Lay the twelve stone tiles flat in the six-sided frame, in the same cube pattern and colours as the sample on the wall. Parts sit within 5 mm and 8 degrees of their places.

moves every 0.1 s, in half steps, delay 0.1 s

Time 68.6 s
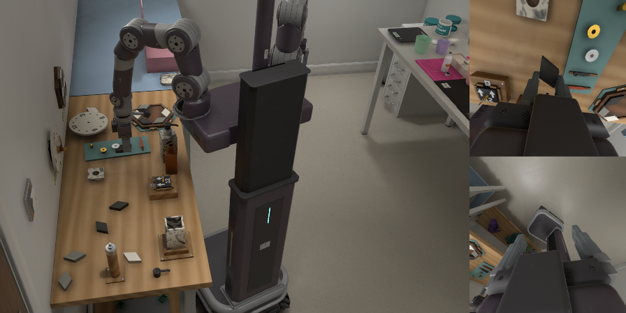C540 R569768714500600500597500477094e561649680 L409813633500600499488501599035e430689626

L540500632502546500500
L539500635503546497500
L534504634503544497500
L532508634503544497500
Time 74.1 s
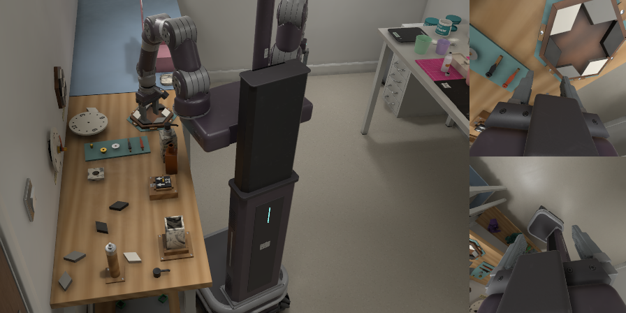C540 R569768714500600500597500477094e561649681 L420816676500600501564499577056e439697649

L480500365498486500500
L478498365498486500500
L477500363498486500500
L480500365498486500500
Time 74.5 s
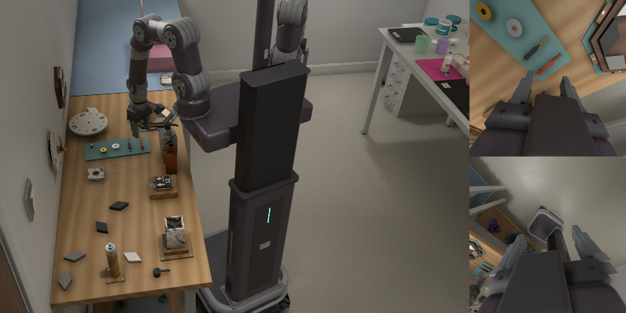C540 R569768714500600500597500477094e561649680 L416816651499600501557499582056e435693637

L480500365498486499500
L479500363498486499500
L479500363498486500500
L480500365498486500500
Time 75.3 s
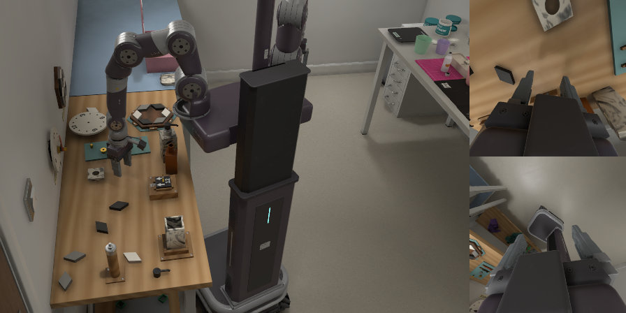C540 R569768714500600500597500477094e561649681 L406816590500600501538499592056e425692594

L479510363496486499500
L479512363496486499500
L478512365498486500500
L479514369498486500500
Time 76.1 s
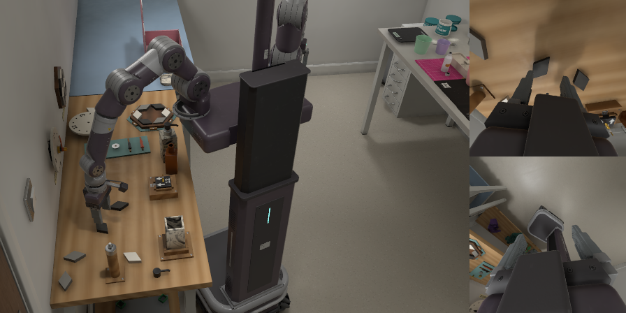C540 R569767714500600500597500477094e561649681 L398822541500600501521499598056e425705564

L498506484
L499504496
hold
L500500500498500500500
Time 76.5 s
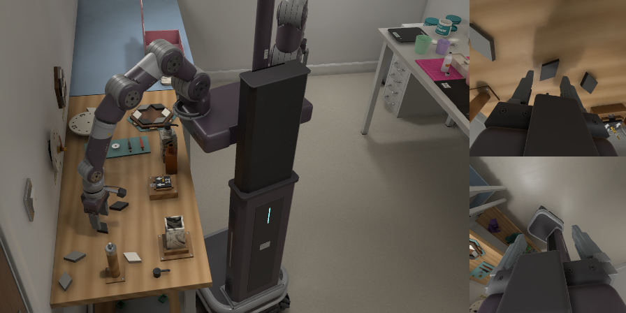C540 R569768714500600500597500477094e561649681 L397823539500600501520499598056e425706563

L500498500
hold
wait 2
L503498503
hold
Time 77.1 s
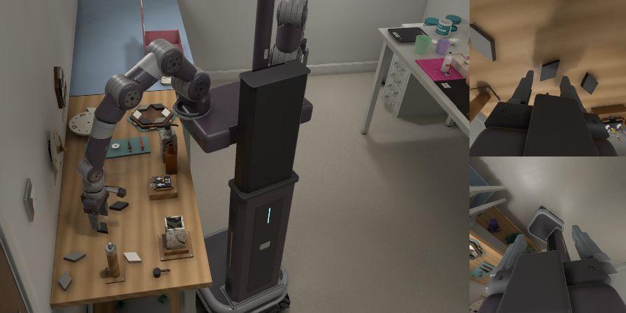C540 R569768714500600500597500477094e561649681 L397823539500600500520500598056e425706563

L501498504
hold
hold
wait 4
L500508502
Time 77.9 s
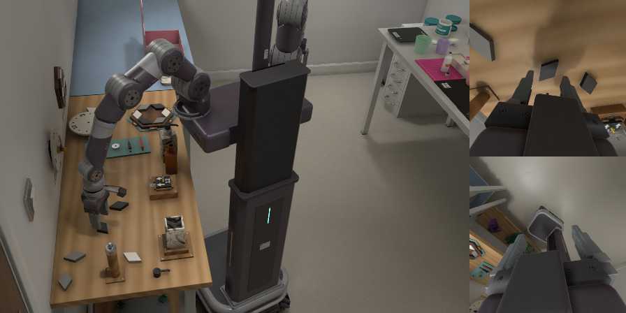C540 R569768714500600500597500477094e561649681 L397823539500600500520500598056e425706563

L500518502
L499526502
L498526500
L500522500
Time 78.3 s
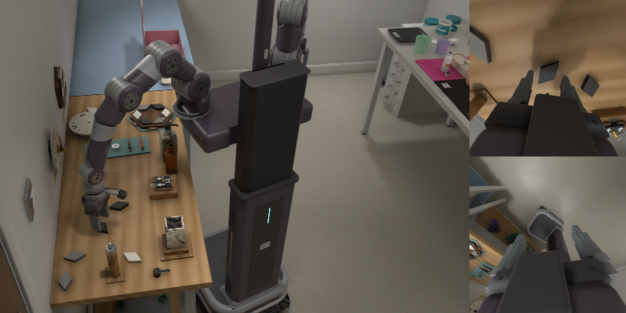C540 R569768714500600500597500477094e561649681 L397827540500600500520500598056e424711563

L500516502
L500508502
L500502502
hold
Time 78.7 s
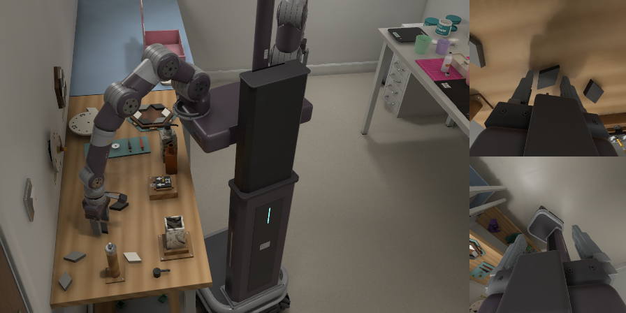C540 R569768714500600500597500477094e561649681 L397831540500600500520500598056e423713562

L502498501500500500471
hold
hold
L500498500
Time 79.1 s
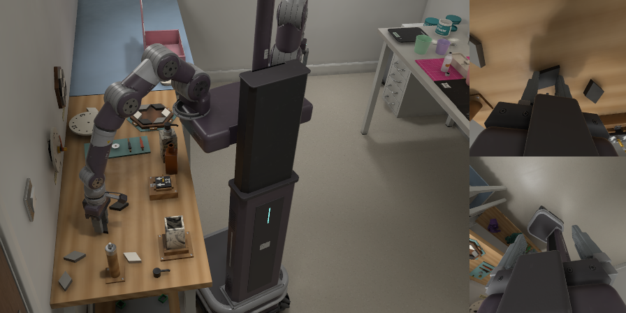C540 R569768714500600500597500477094e561649681 L397831540500600500520500598035e424713562

hold
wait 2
L500488502
L501474504
L502456510
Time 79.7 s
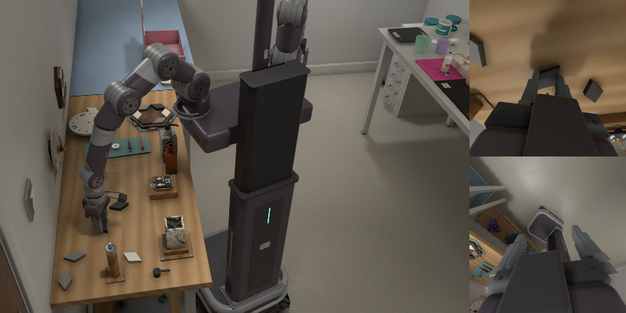C540 R569767714500600500597500477094e561649681 L397829540500600500520500598035e424712562

L505442521500498500500
L511438549500496500500
L516444577502496500500
L520458602502494500500
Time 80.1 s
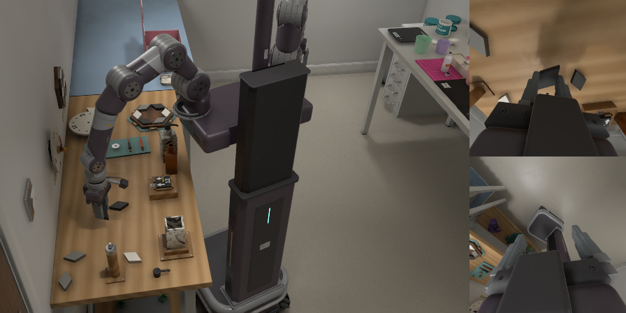C540 R569768714500600500597500477094e561649681 L399816549499600499518501598035e426698570

L523472622501492498500e510458572
L525488630501490498500
L526496632502490500500
L526500632502492500500
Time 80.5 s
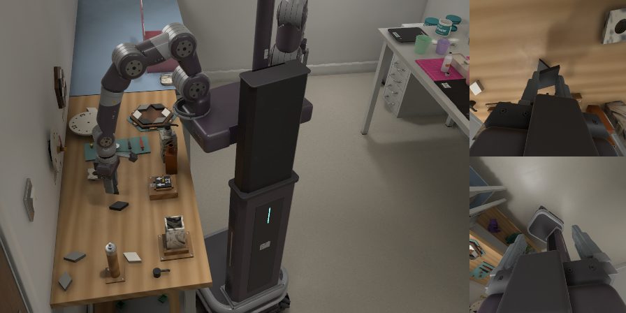C540 R569768714500600500597500477094e561649681 L404813576500600499511501599035e427690586

L526500632502492500500
L526500632502490500500
L526500632502490500500
L528500631502492501500
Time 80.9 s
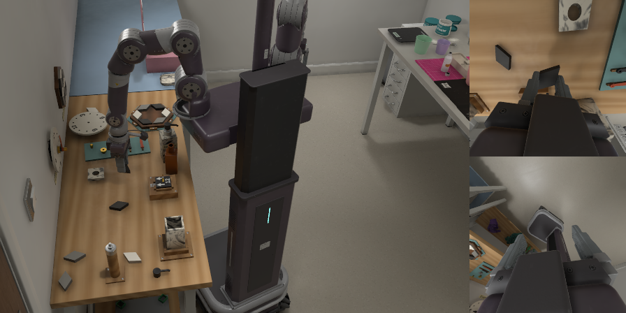C540 R569768714500600500597500477094e561649681 L409813604500600498504502600035e428688605

L526500632504492501500
L526500632504492499500
L526500634502490500500
L526500634502490500500
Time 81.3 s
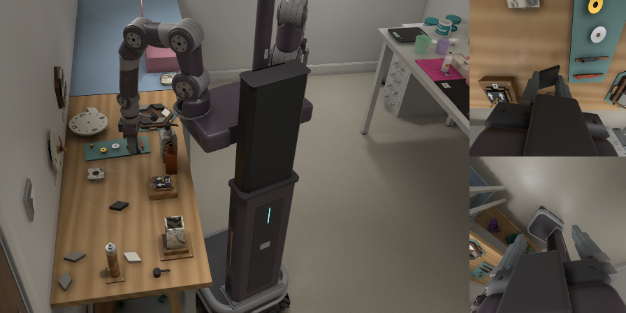C540 R569768714500600500597500477094e561649681 L414813632499600498498502600035e432688624

L528500633504490499500
L526504632504492499500
L526508632504492499500
L526512634504490499500
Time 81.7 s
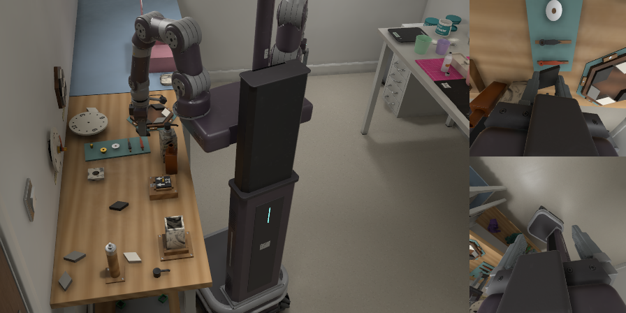C540 R569768714500600500597500477094e561649681 L420814660499600499491501600035e438692642

L524514632502490500500
L523516630502492500500
L524518626504492499500
L522518610504492499500
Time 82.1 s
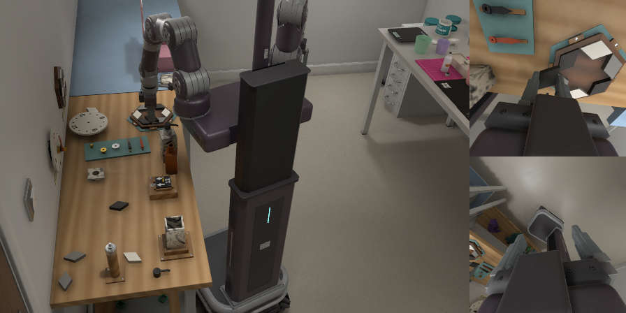C540 R569768714500600500597500477094e561649681 L425817688500600499484501599035e443701657

L519518590502494500500
L512516561502496500500
L507514533
L502510514
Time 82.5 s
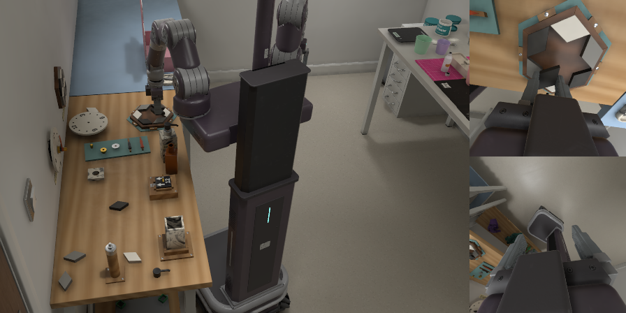C540 R569768714500600500597500477094e561649680 L428821702500600499481501598035e445708664

L501506504
L500502500
hold
hold
hold
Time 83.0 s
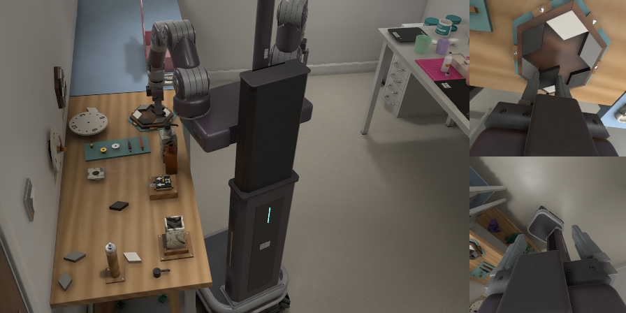C540 R569768714500600500597500477094e561649681 L428822703500600500481501598035e445710664

hold
L499498494
hold
hold
hold
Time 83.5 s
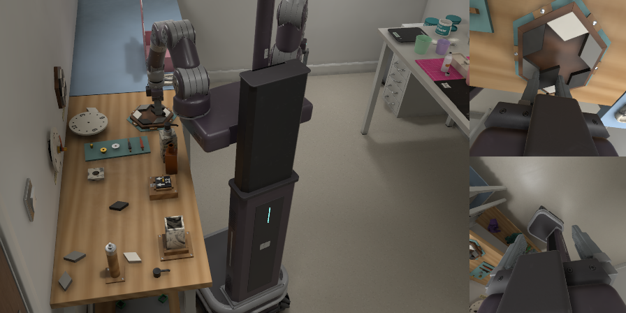C540 R569768714500600500597500477094e561649681 L428822703500600500481501598035e445709664

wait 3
L500500498
L500504498502498501500
L500508498
L501510498
L501510498
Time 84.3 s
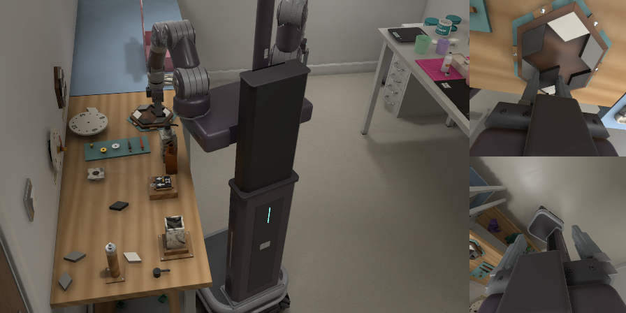C540 R569768714500600500597500477094e561649681 L428824703500600500480500598035e445711664

L500510498
Re500500502 L500510498e501514496
L503506497
L507502496
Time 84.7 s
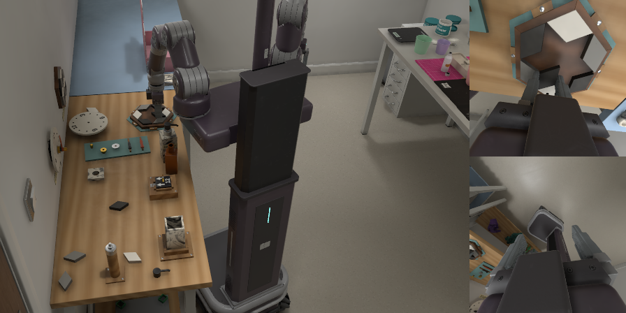C540 R569768714500600500597500477094e561649681 L428826703500600500480500598035e445713664

hold
L501500498502500500510
L500500498502500500508
L500500498500500500500
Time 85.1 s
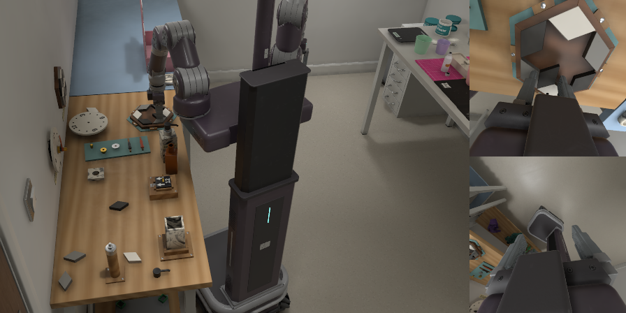C540 R569768714500600500597500477094e561649681 L429827703500600501480499598043e445713664

hold
hold
hold
L501486498
L499474496498500500513
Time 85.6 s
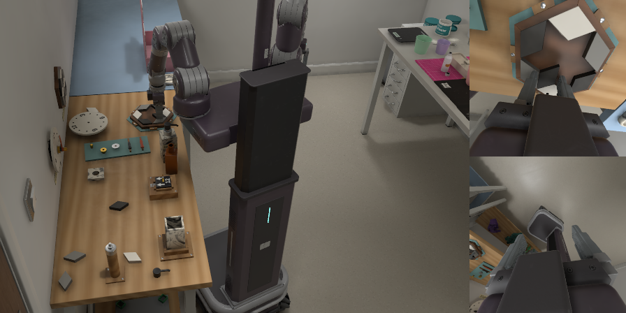C540 R569768714500600500597500477094e561649681 L429827703500600501480499598043e445712664

L498462490
L497454482
L493458458
L488468431500502498500
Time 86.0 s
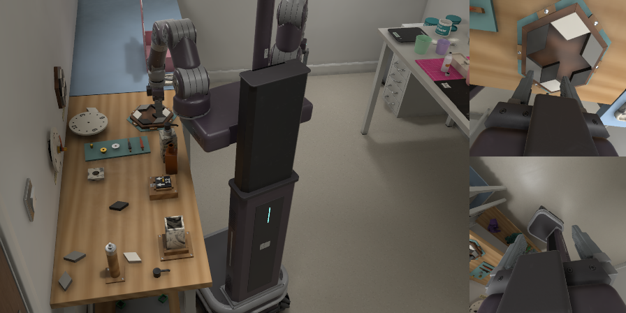C540 R569768714500600500597500477094e561649681 L429819701499600500480500598056e446706662

L483482401
L481492379
L483498368498502500500
L484500364
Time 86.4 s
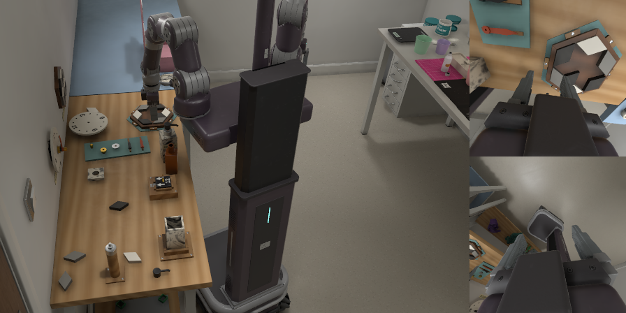C540 R569768714500600500597500477094e561649681 L425815678500600501482499598056e442695648

L486500363498502500500
L488500365500502500500
L490500364
L491500362498502500500e477490419
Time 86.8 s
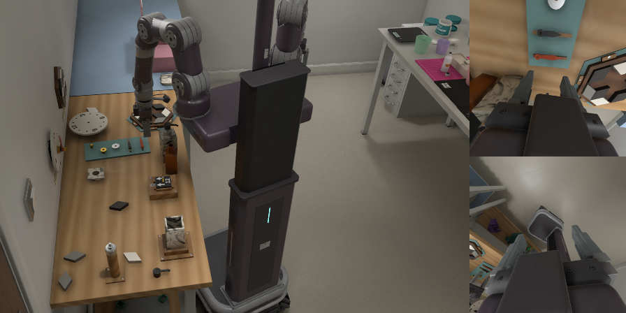C540 R569768714500600500597500477094e561649681 L421815649500600501483499599056e436690633

L493500361498504499500e480492414
Re499500496 L496500363
Re500502498 L498500364498502500500e464494408
L500500364e462494402
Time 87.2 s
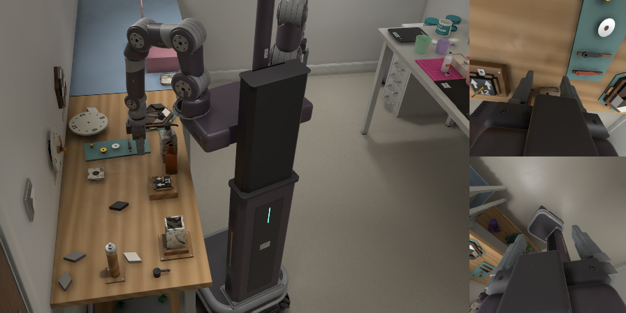C540 R569768714500600500597500477094e561649681 L420815620500600501485499599056e430689614

Re500500498 L501500368500502500500
L499498366e535504388
Re499502496 L500496362498502500500e559504400
L502494363498504500500e560506410
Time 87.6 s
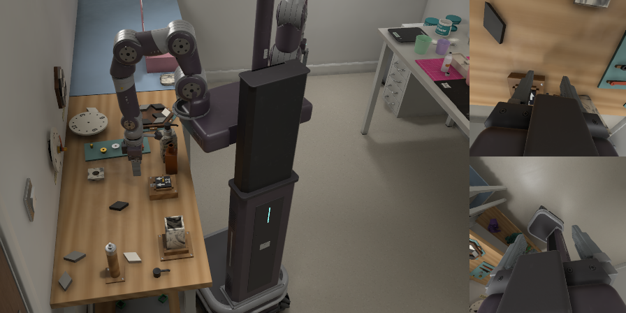C540 R569768714500600500597500477094e561649680 L421816591500600501487499599056e427689589

Re500500502 L503496367e556510420
Re501500504 L512504363498502500500e531514413
Re501498504 L514508362498502499500e527520419
L514510360
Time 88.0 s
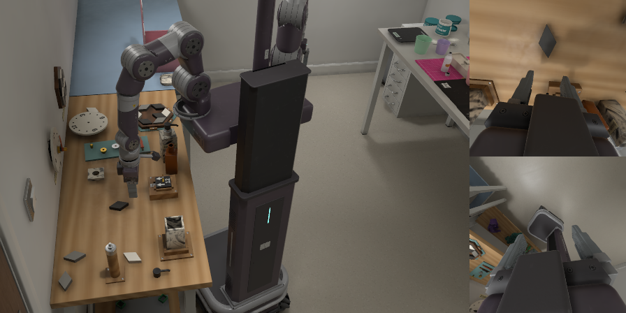C540 R569768714500600500597500477094e561649681 L422816563499600501489499599056e437692572

L517512364498502499500
L520512363
L523512364496502499500
L524514368496502499500
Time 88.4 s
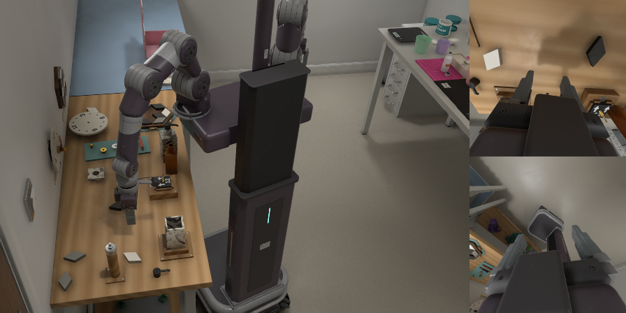C540 R569768714500600500597500477094e561649681 L426818534500600502490498600056e443699556

L522514385
L519514404498502500500
L512512435
L507510463
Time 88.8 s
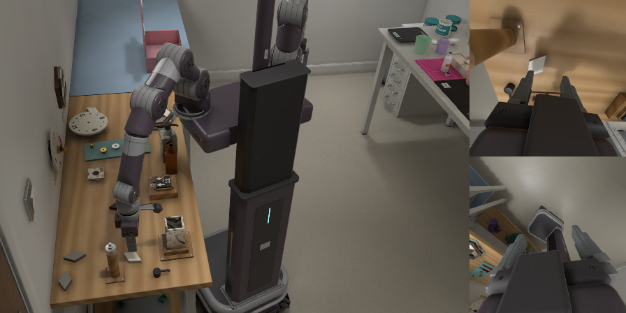C540 R569767714500600500597500477094e561649681 L429821513500600501492499600056e446706547

L504506483
L501502496498500499500
hold
hold
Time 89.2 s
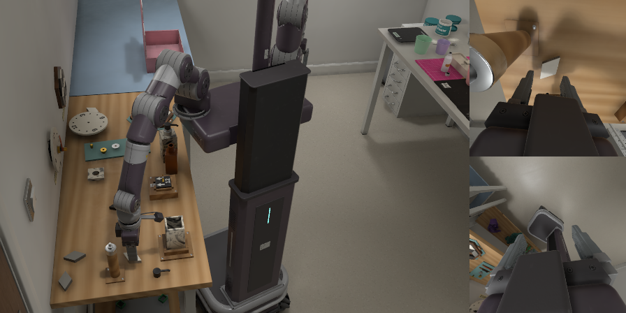C540 R569768714500600500597500477094e561649681 L430823507500600501492500600056e447709545

hold
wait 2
L501500504
hold
hold
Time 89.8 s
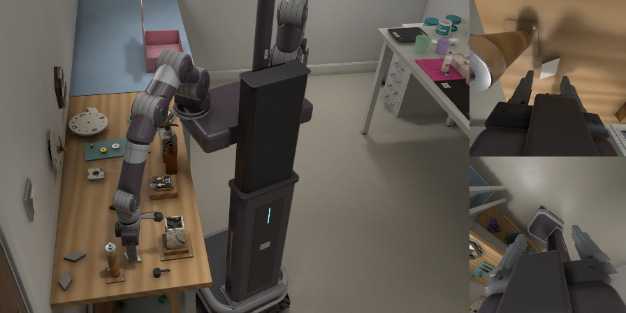C540 R569767714500600500597500477094e561649681 L431823508500600500492500600056e447709545

hold
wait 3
L499506502
L499518502
L499526502500498500500
